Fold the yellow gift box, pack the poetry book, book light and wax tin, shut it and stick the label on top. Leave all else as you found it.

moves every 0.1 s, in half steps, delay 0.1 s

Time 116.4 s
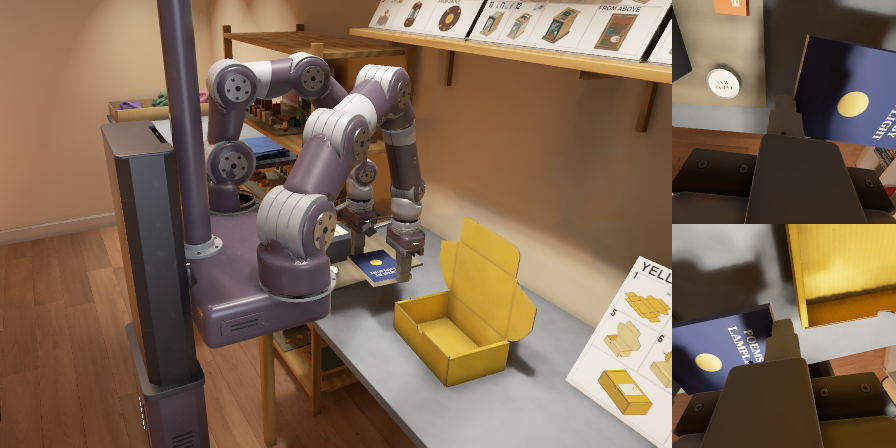C524 R543664530501600498538498407000e523547501 L518665563499600502538502407000e486547548

hold
hold
hold
hold
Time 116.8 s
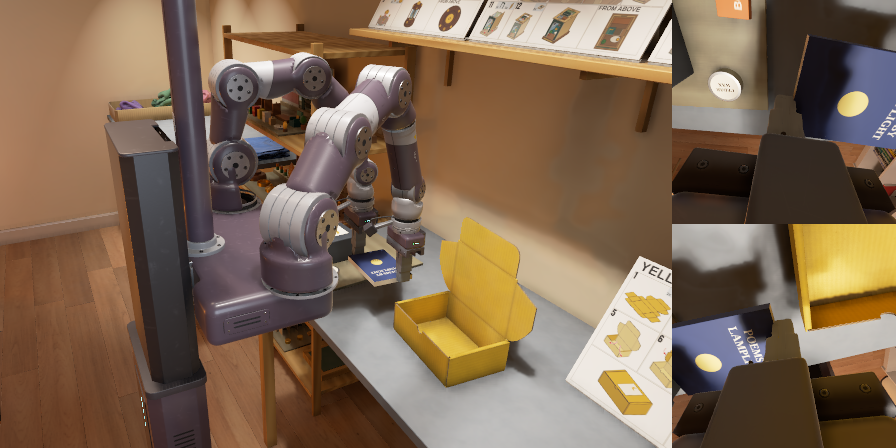C524 R543665531501600498538498407000e523547502 L518665563499600502538502407000e486547549

hold
R521500476 L539500458
R547502440 L566502423
R559504422 L578502405
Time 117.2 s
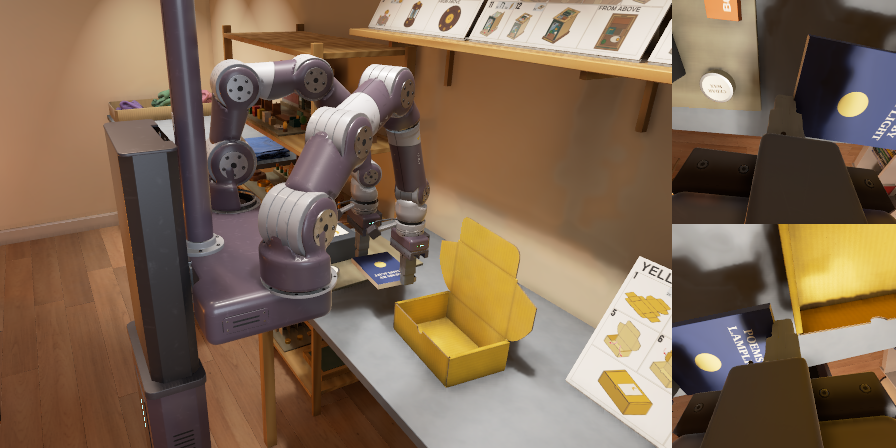C524 R547665526501600498538498407000e525547500 L522666559498600502538502407000e487548547

R558504420 L580502405
R558504425 L577502408495502493500
R556504425501502502500 L577502408
R555506423 L577502408
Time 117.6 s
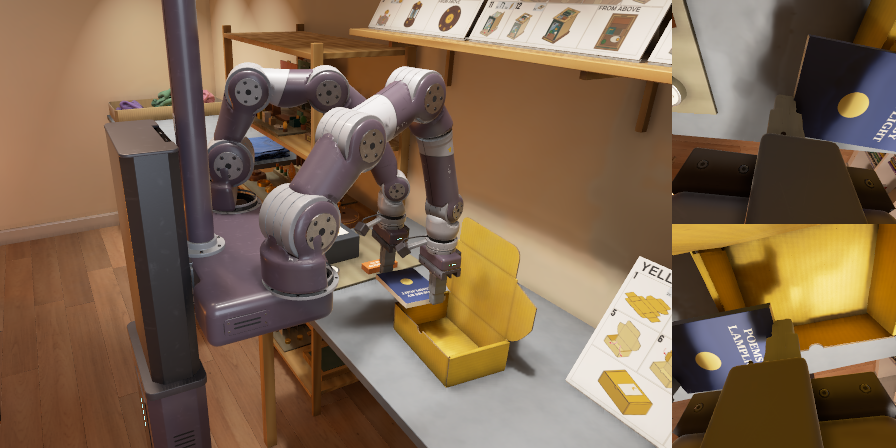C524 R561667508501600500537499407000e536546489 L536667540497600502537503407000e496552537

R555506423 L579502409
R556506421502502504500 L579502407
R550510428 L575504413494502492500
R526526457 L550522443
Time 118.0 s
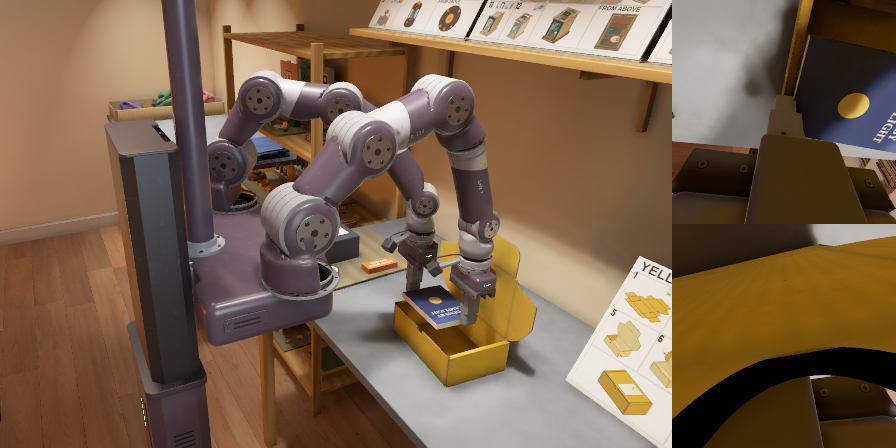C524 R576668490502600500536499407000e546548477 L551669523496600502537503407000e504559527

R502544488 L524540473
R490554506 L511548491
R489556509 L510550494
R488554507 L511550491
